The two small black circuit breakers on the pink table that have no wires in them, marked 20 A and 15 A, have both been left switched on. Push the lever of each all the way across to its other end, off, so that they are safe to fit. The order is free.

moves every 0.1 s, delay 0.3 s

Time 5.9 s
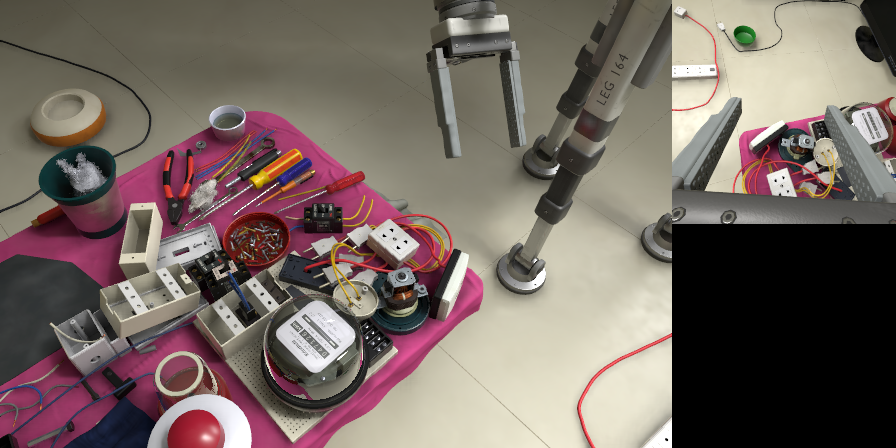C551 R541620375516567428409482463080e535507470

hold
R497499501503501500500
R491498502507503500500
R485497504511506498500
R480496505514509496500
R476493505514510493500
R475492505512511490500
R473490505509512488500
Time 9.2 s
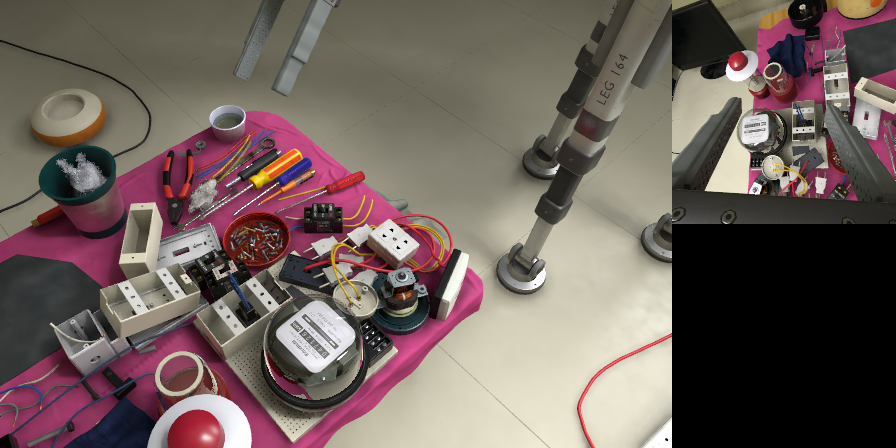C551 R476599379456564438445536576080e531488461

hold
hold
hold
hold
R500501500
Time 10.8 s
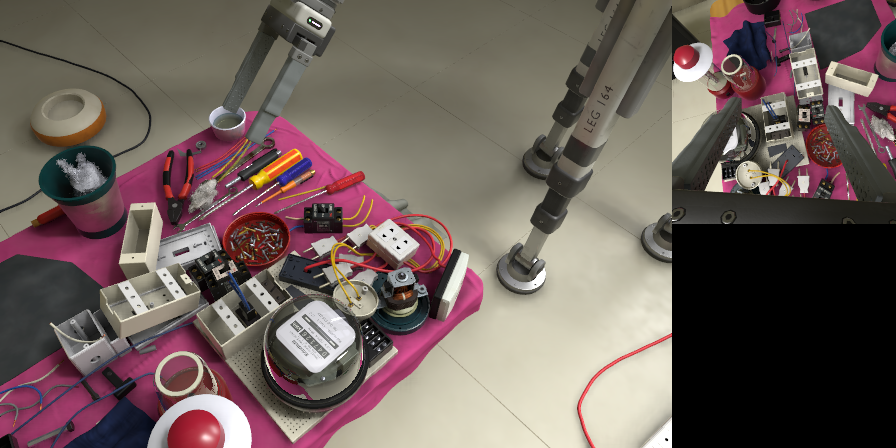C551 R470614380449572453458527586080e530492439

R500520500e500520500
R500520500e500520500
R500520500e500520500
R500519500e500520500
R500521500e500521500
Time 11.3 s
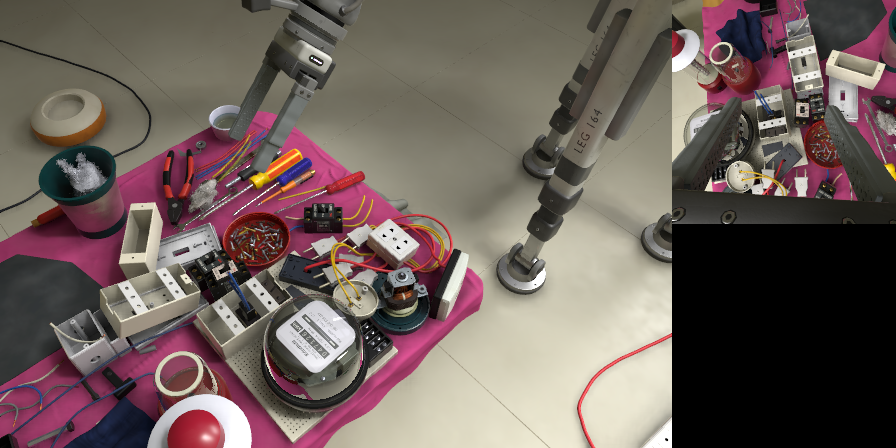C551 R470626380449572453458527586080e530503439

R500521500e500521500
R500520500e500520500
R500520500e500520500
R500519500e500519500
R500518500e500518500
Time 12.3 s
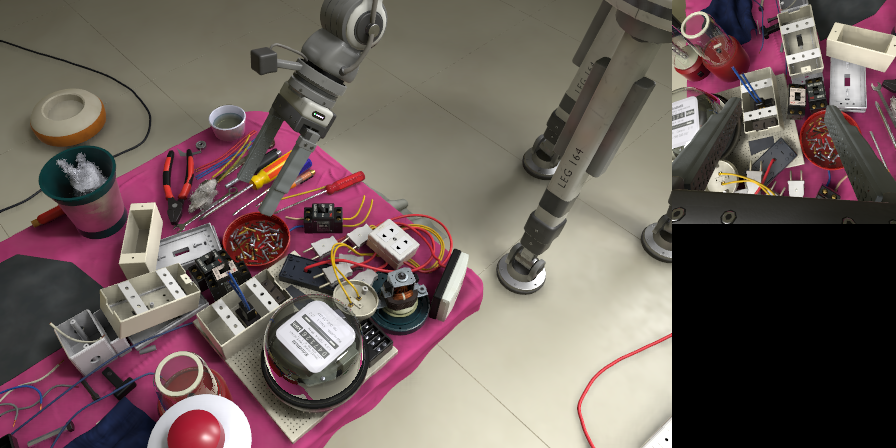C551 R470645380449572453458527586080e530523439

R500516500e500516500
R500514500e501514500
R500508500e501509500
hold
hold
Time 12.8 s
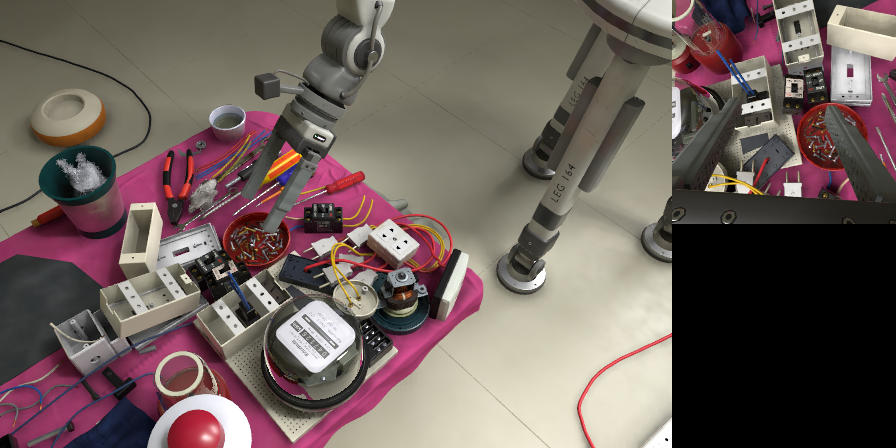C551 R470654380449572453458527586080e530532439

hold
hold
R500501500
R499501500500500500465
R495507499499500502500
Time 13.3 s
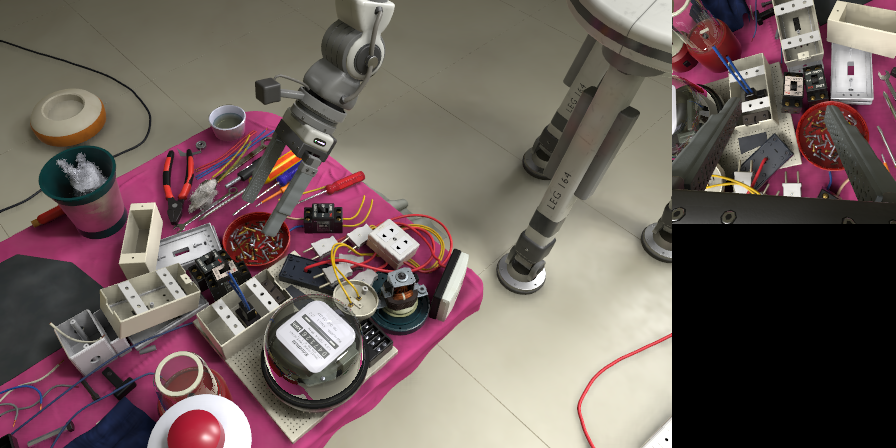C551 R470655380449572453458527586080e531534439

R490515498498501505460
R486523496496501507460
R483525493496501508473
R484522493496502507500
R487516492497502506500
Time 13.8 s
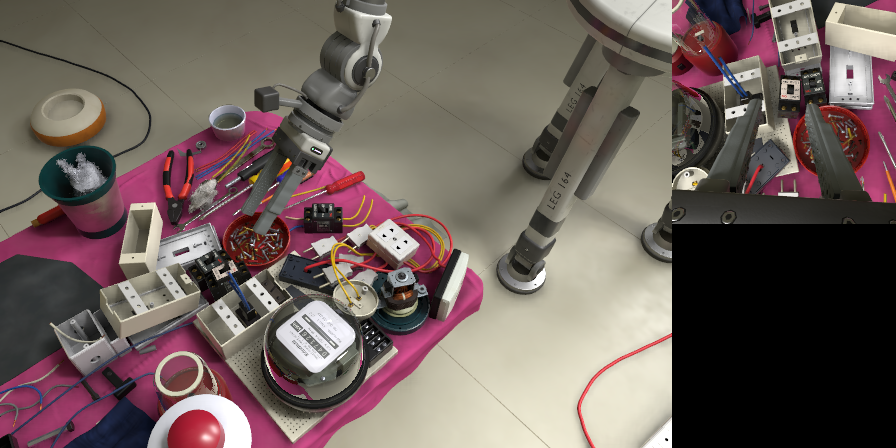C551 R467659379445569452457527586034e530538439

R491509495498501504500
hold
hold
R500500500
hold
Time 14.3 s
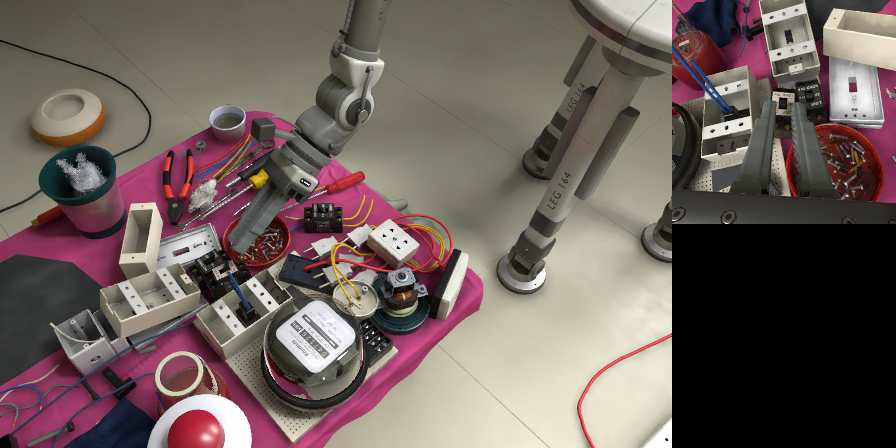C551 R461668376438560449456527586014e530554437

R498503498499501502500
R494508494496502508500
R490513491494504512500
R489514491493504513500
R491511492495503510500
R495509494497502506500
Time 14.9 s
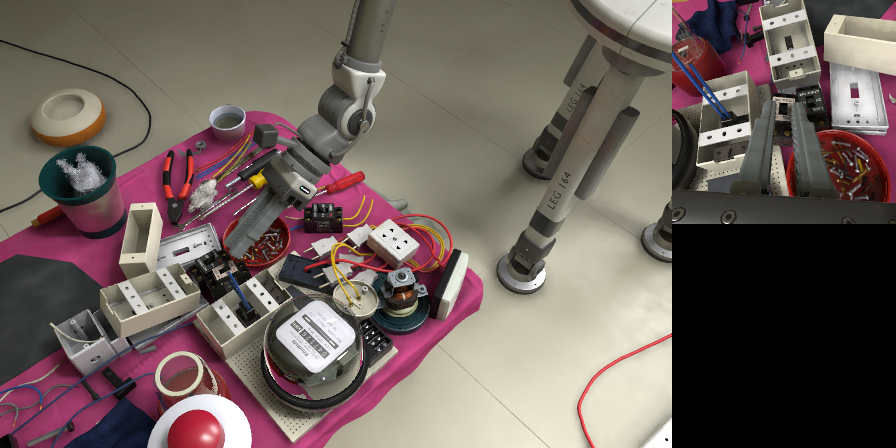C551 R459670375434554449456527586014e531558436

R497505496
hold
R500502500
R501502500500500500486
hold
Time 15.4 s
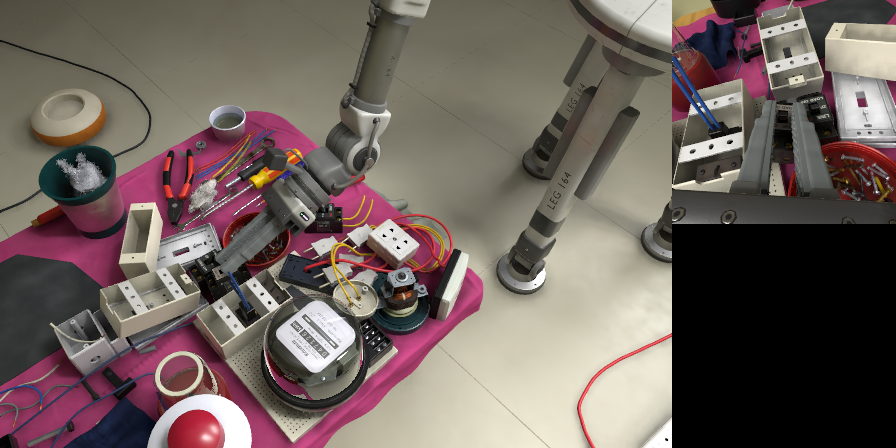C551 R456674372425542449456527586014e535572432

hold
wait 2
R501503499501499497500
R501504499503499495500
R501504499505497492500
R501504499506496489500
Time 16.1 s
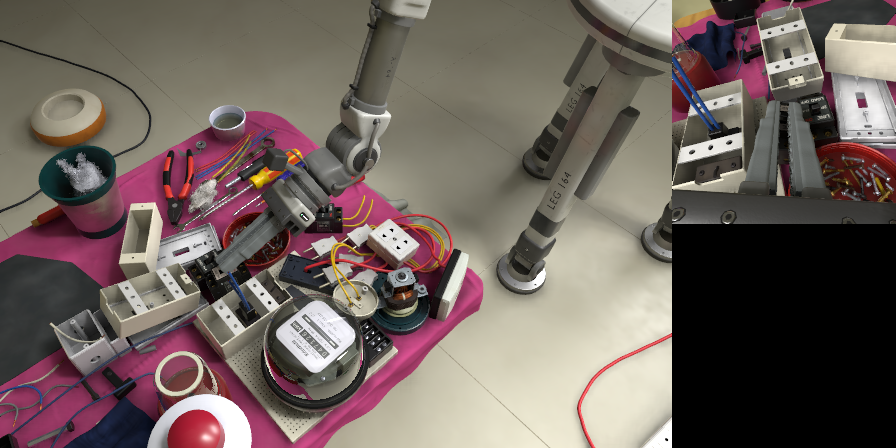C551 R456674372425542449456527586007e535573432

R501505499507496486500
R501505498508496485500
R501505498508495485500
R502505498508495485500
R502505499509495485500
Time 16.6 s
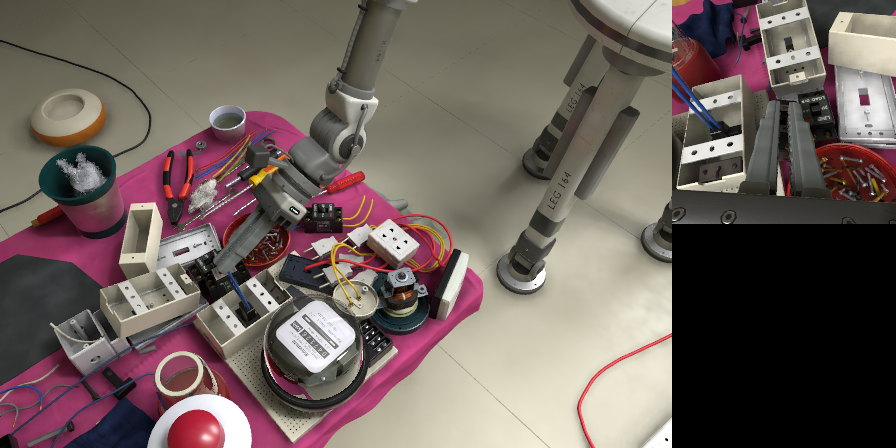C551 R455674371434555449456527586007e533567432

R502505499509495485500
R501505500508496485500
R501504501507496486500
R501503501507496487500
R501502500506496488510
